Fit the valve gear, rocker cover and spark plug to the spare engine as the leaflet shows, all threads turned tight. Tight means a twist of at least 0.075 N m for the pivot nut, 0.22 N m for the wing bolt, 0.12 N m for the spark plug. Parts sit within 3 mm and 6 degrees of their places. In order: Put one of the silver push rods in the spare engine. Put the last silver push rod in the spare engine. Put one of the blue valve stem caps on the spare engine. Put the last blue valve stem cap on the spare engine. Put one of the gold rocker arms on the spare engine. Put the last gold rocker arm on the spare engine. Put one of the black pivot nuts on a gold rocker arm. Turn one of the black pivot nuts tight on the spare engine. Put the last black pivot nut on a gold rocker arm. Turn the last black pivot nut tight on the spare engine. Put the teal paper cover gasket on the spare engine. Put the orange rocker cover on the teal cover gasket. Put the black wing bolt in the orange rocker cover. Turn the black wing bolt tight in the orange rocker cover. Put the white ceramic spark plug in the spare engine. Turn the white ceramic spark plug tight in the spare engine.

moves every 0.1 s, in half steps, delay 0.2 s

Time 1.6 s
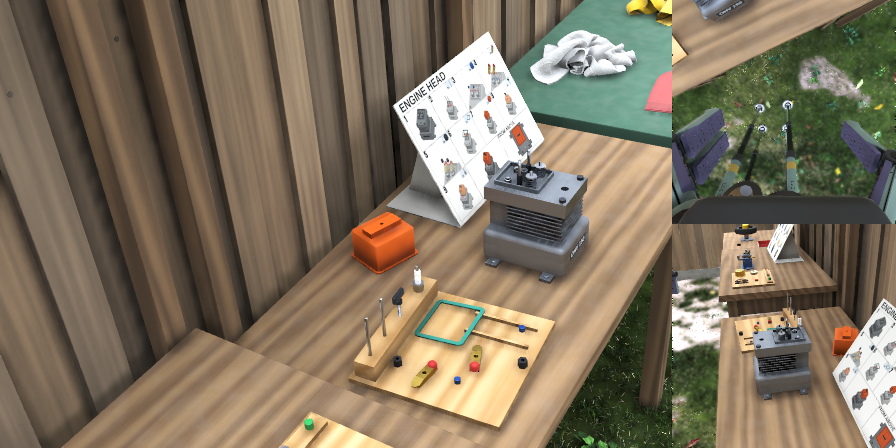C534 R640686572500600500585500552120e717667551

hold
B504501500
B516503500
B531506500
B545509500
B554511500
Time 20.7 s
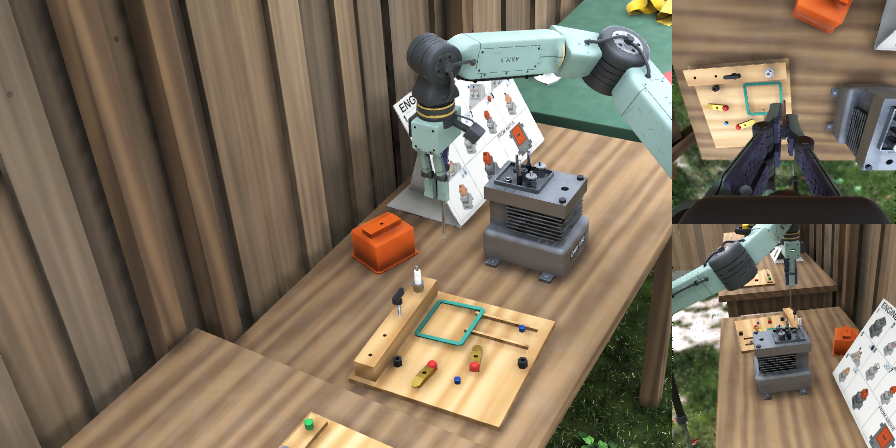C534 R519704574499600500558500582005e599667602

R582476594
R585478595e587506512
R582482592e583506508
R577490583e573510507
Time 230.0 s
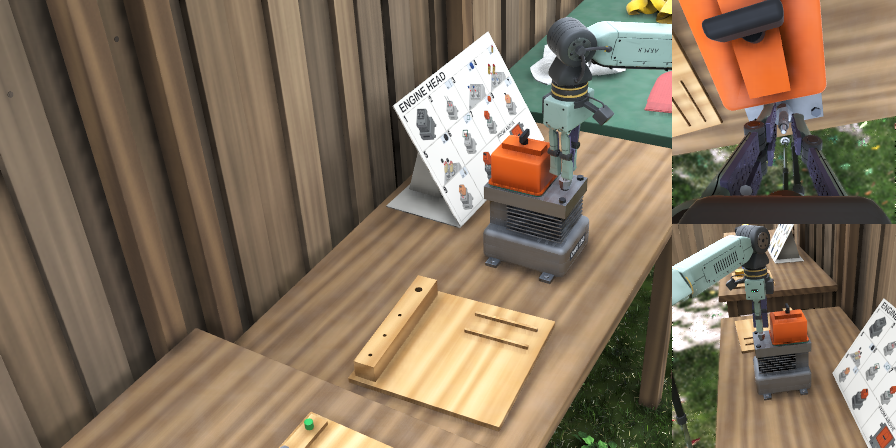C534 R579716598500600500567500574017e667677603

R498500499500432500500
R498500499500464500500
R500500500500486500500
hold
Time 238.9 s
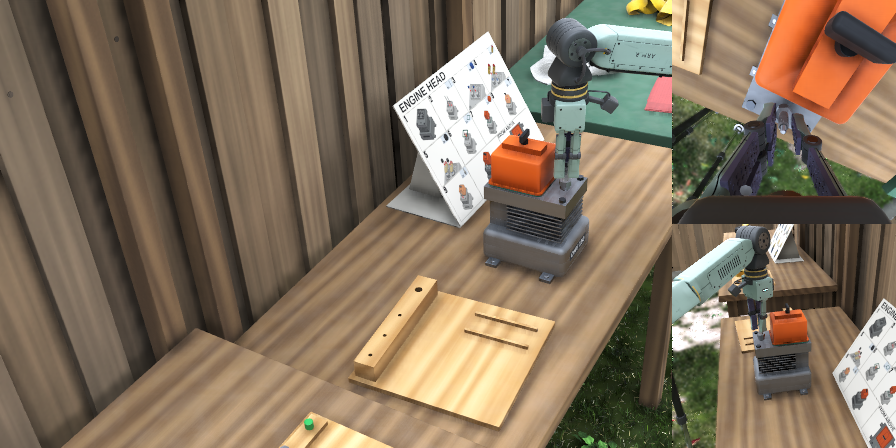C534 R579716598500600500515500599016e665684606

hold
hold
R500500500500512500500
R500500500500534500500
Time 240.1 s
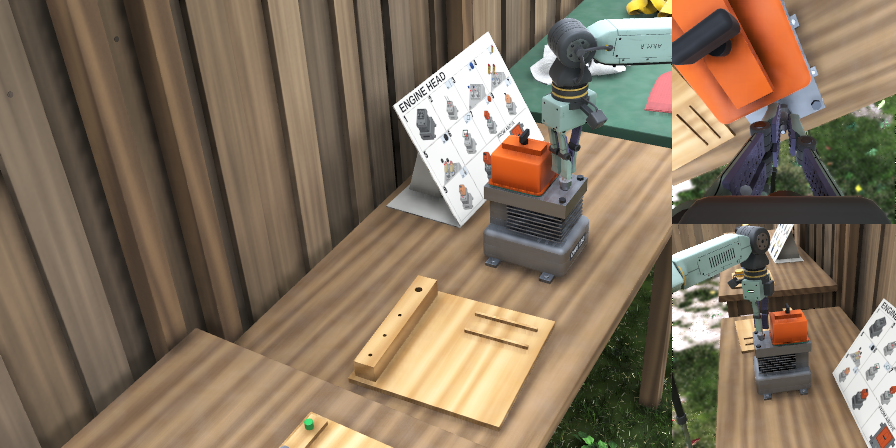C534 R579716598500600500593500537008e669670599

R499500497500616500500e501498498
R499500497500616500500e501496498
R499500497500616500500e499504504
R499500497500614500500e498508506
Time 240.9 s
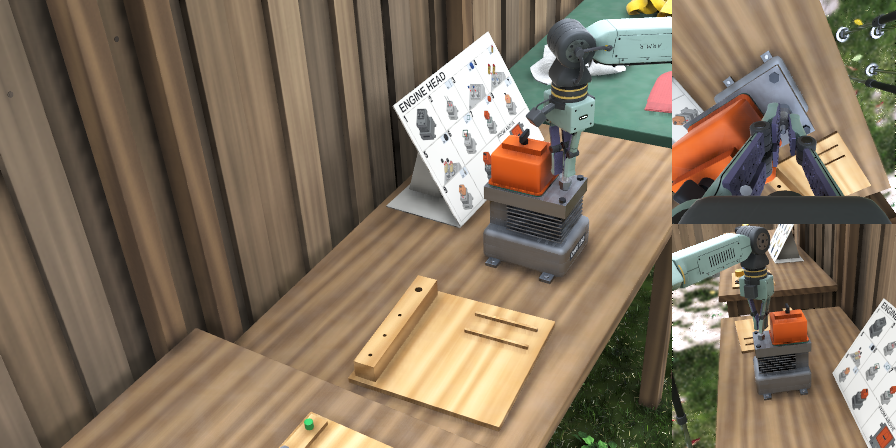C534 R579716598500600500530500405008e668669598

R498500499500614500500e499504502
R498500499500614500500e500500500
R498500499500614500500e501496498
R498500499500616500500e499502502
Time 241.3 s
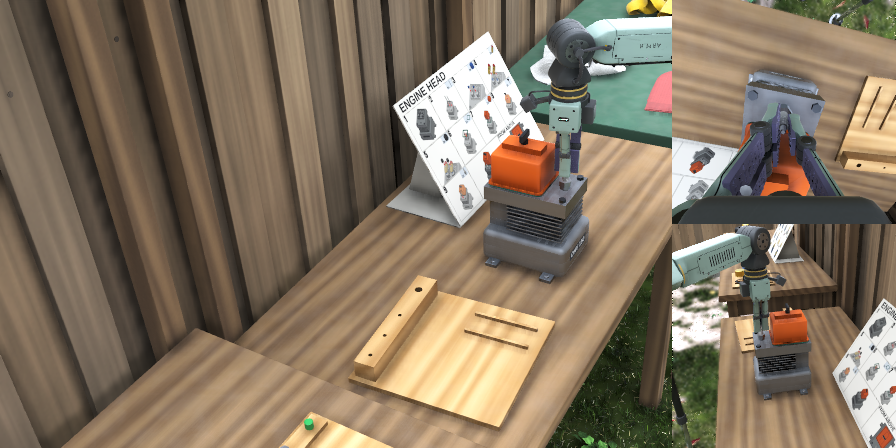C534 R579716598500600500451500413008e668669598

R500500500500618500500e498510506
R500500500500614500500e500500500
R500500500500614500500e501496498
R500500500500614500500e499502502
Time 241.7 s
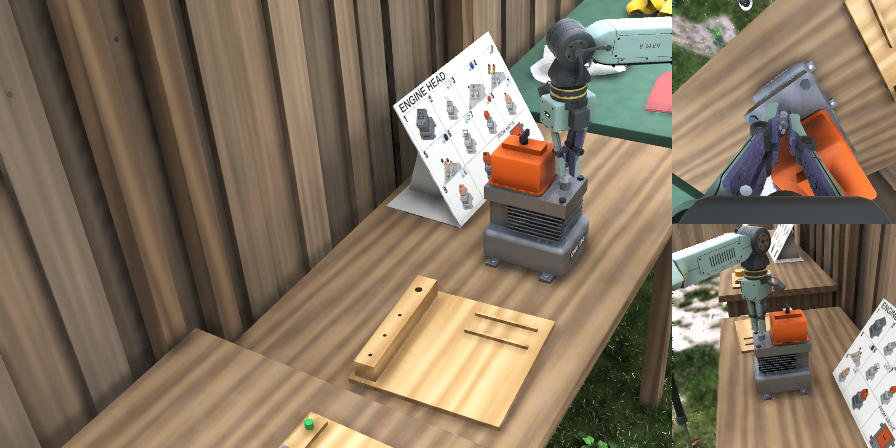C534 R579717598500600500403500477008e668669599

R500500500500616500500e499496497
R500500500500614500500e499496497
R500500500500604500500e502484490
R500500500500582500500
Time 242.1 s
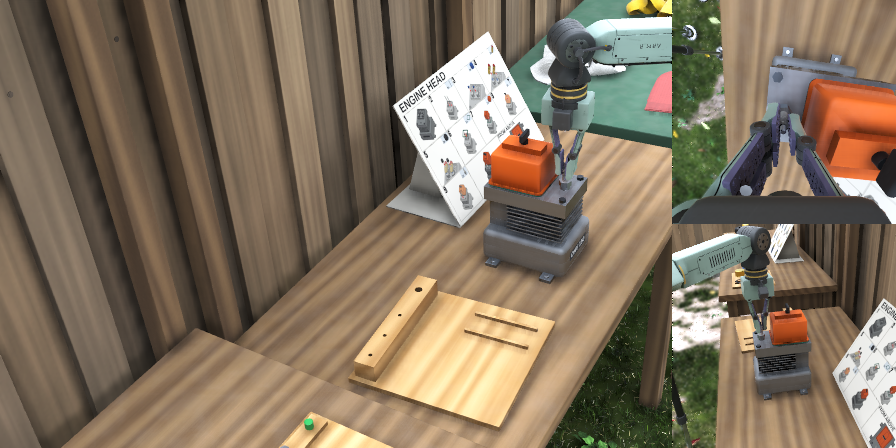C534 R579717598500600500417500555008e668669598

R500500500500554500500
R500500500500526500500
hold
hold
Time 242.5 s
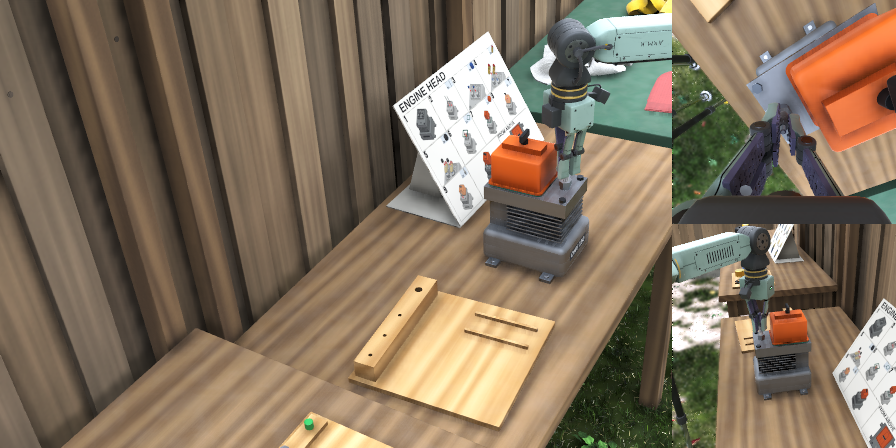C534 R579717598500600500462500593008e669664595

R500500500500500500510
R500500500500500500509
hold
hold
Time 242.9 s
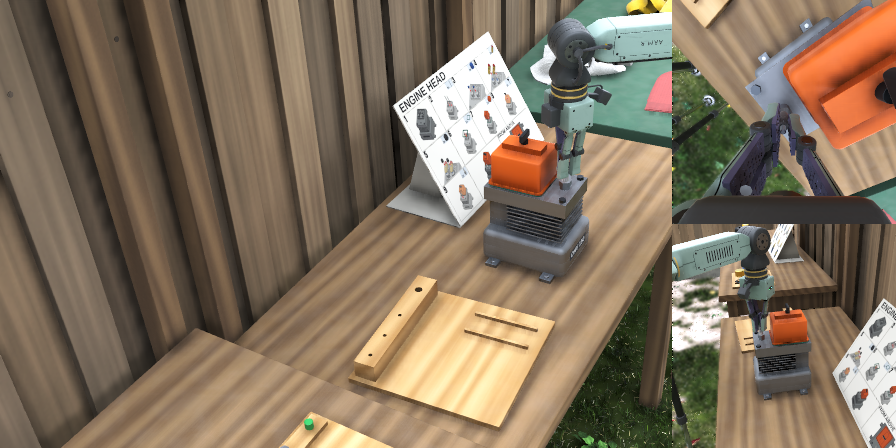C534 R579717598500600500466500594010e669664595

R500500500500496500500
R500500500500476500500
R498500499500450500500e494532521
R498500499500420500500
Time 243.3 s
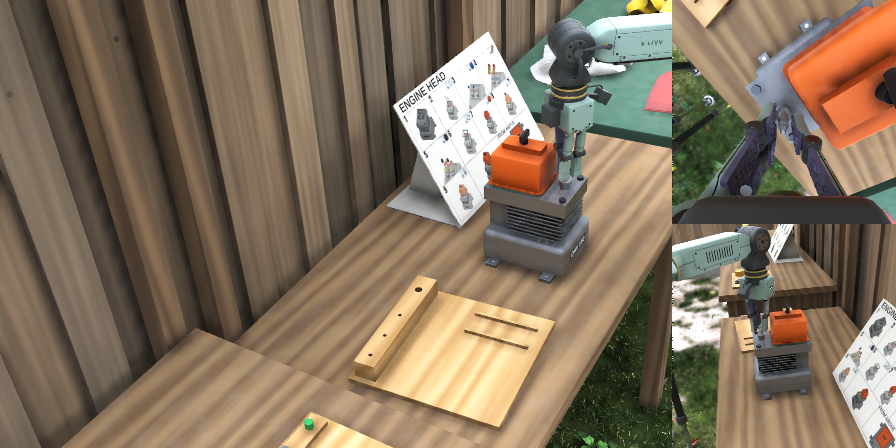C534 R579717598500600500465500594017e669664595

R498500499500400500500
R500500500500388500500e484560535
R501500498500386500500e489542524
R501502498500384500500e495516509
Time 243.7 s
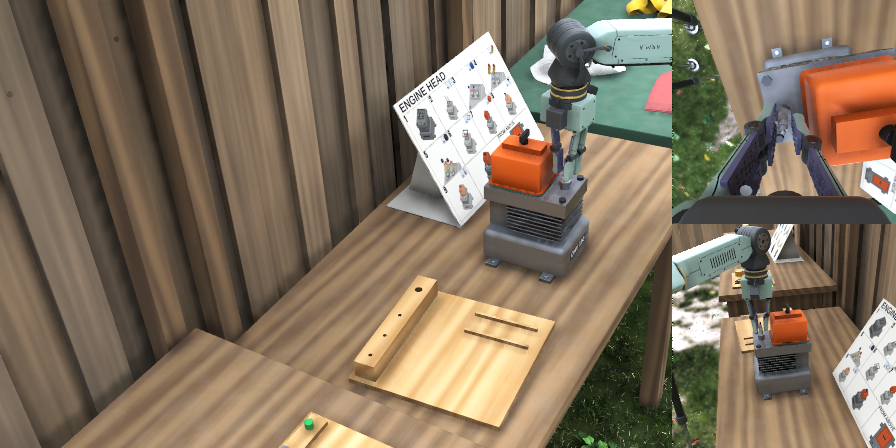C534 R579717598500600500423500564017e668672600

R501500498501384498500e498498499
R500500500500386500500e499496497
R500500500500388500500e499506504
R500500500500384500500e502500501
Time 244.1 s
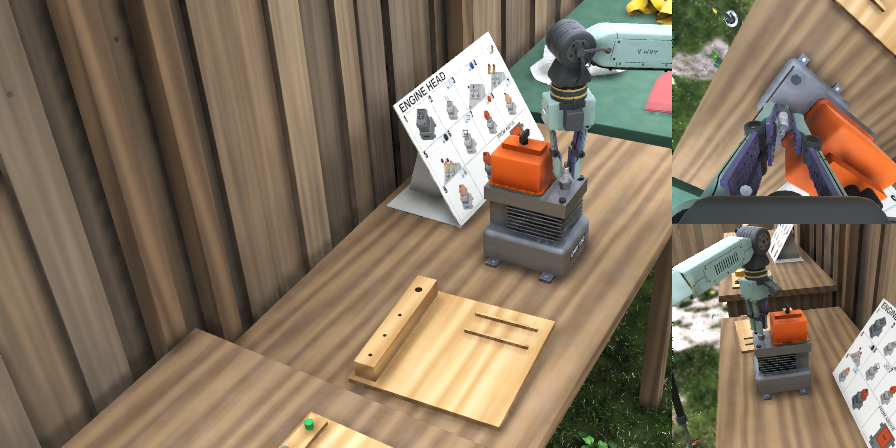C534 R579717598500600500401500486017e666678603

R501500498500384500500e501492496
R501500498500386500500e503500499
R500500500500384500500e502502501
R502500501500384500500e501508503
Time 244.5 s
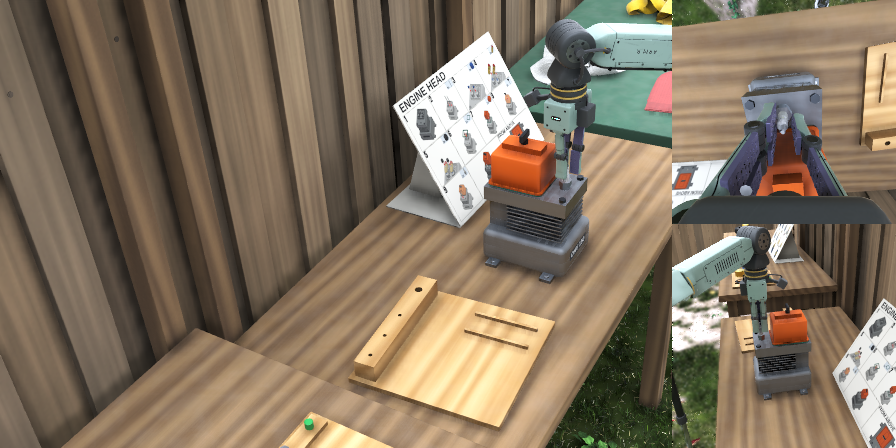C534 R579717598500600500441500419017e666677603

R502500501500384500500e502504501
R500500500500386500500e503494497
R500500500500386500500e503498499
R502500501500386500500e500502500
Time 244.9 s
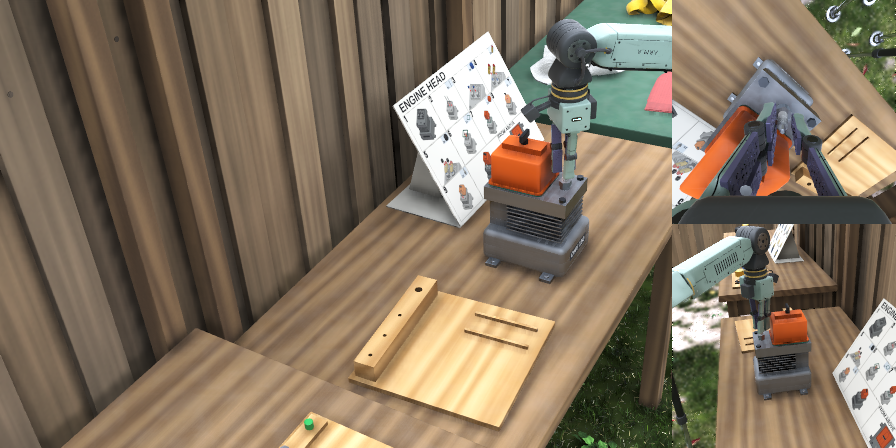C534 R579717598500600500520500402017e666678603

R502500501500386500500e503496497
R501500503500384500500e498498499
R500500500500384500500e497502501
R499500502500384500500e497502501
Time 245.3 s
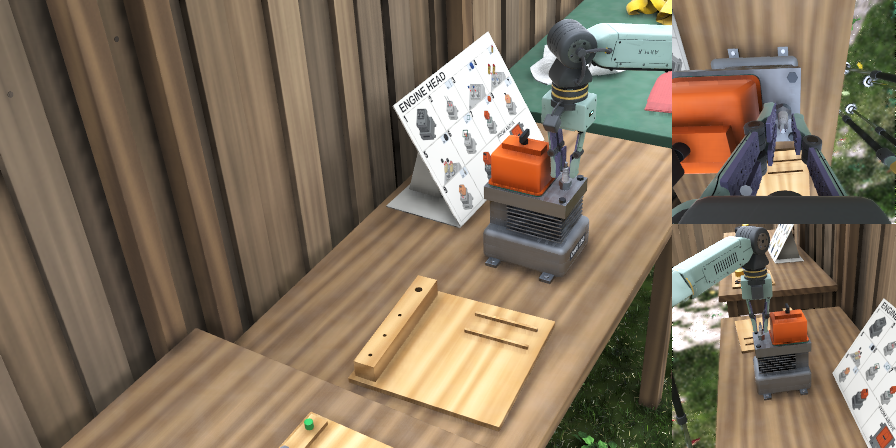C534 R579717598500600500585500447017e667678603

R500500500500384500500e498498499
R500500500500382500500e501498498
R500500500500384500500e501498498
R499500502500386500500e494506504
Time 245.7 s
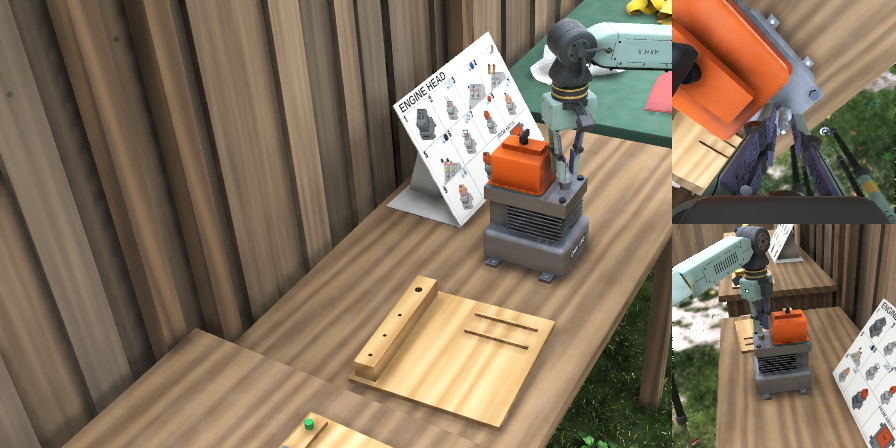C534 R579717598500600500596500527017e667678603

R499500502500390500500
R499500502500408500500e490526513
R498500499500432500500e498498499
R499500497500462500500
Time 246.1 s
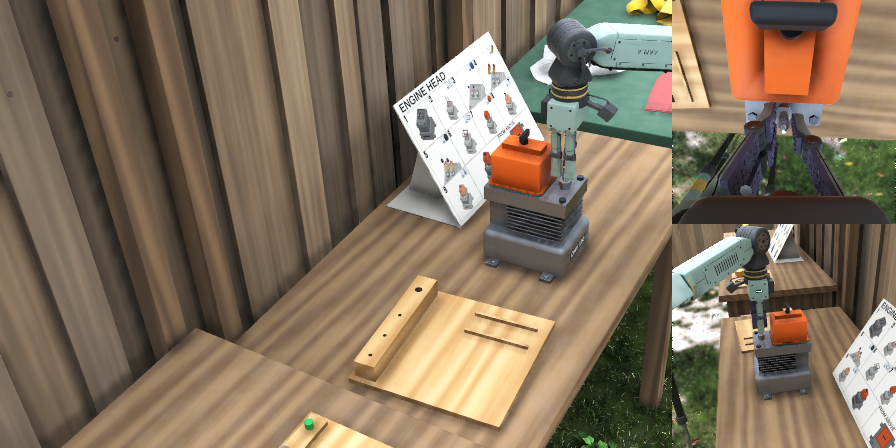C534 R579716598500600500546500589017e666680604

R501500498
R499500502500498500500
hold
R500500500
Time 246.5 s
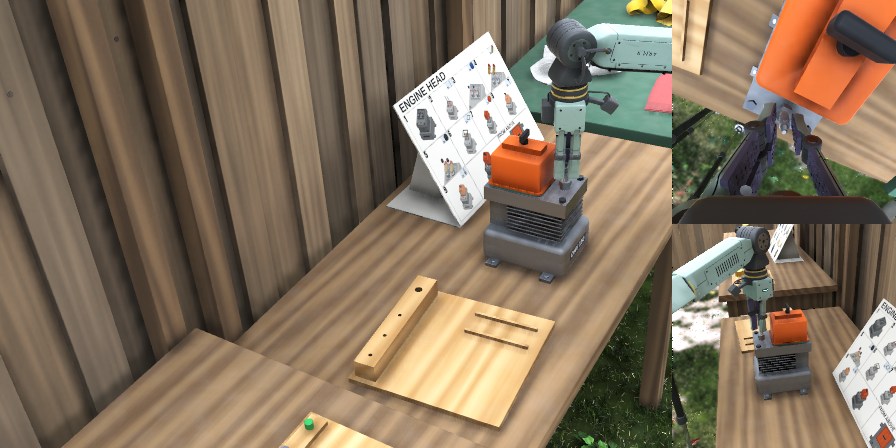C534 R579717598500600500515500599017e666681604

hold
hold
R500500500500500500483
hold
hold
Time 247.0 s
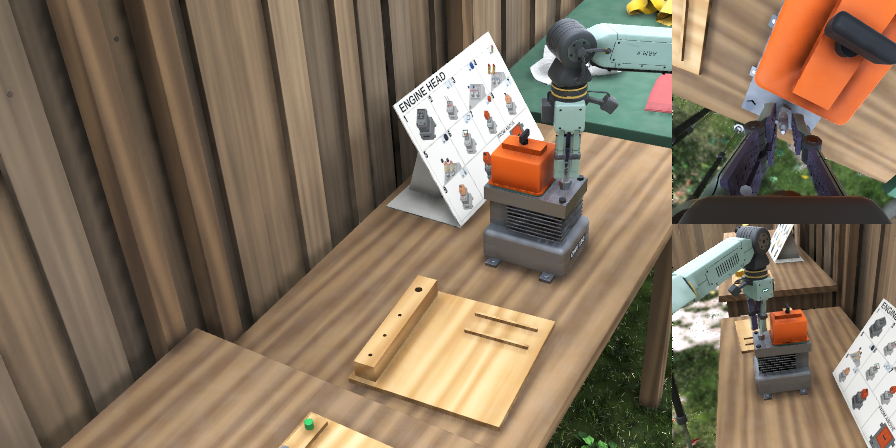C534 R579717599500600500515500599017e666681604

hold
hold
hold
R500500500500514500500e502486494
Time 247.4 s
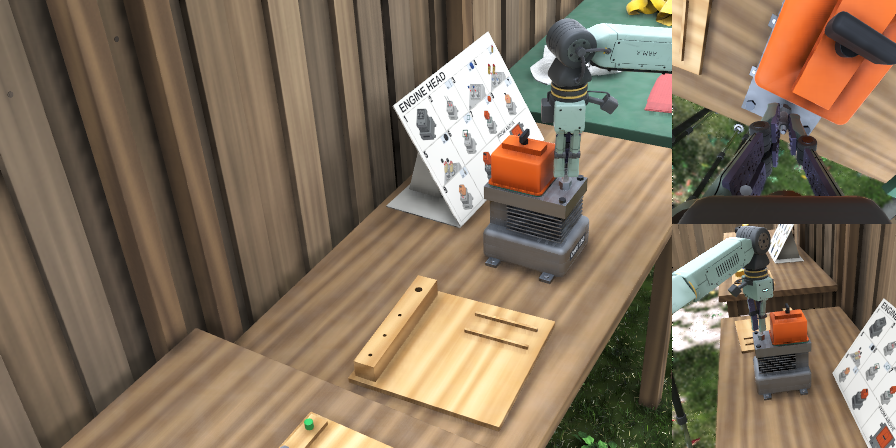C534 R579717598500600500515500599009e666681604

R500500500500536500500
R501500498500564500500
R501500498500590500500e513452473
R501500498500608500500
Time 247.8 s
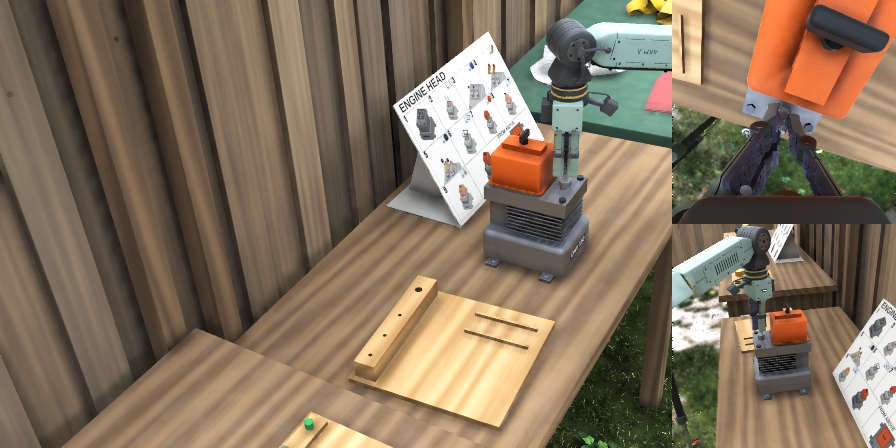C534 R579717599500600500532500595008e666678603

R501500498500616500500e507468481
R501500498500614500500e502488494
R501500498500614500500e499494497
R501500498500614500500e500500500
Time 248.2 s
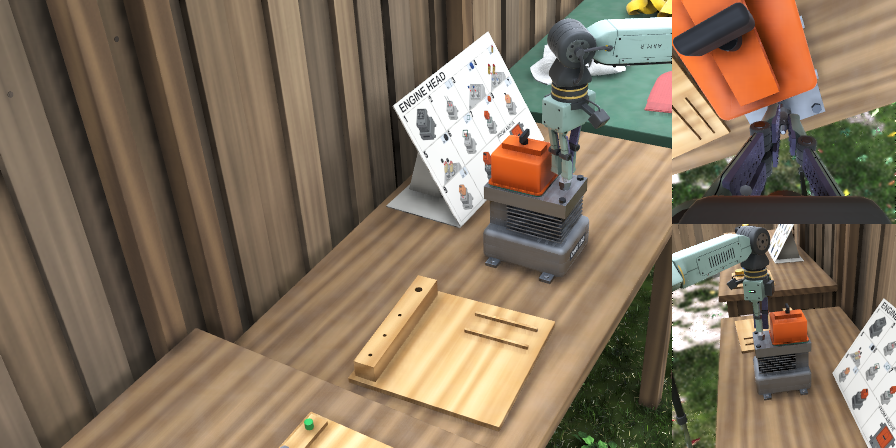C534 R579717598500600500589500546008e669669598

R499500497500616500500e498510506
R499500497500616500500e500500500
R499500497500614500500e501496498
R499500497500614500500e501504503
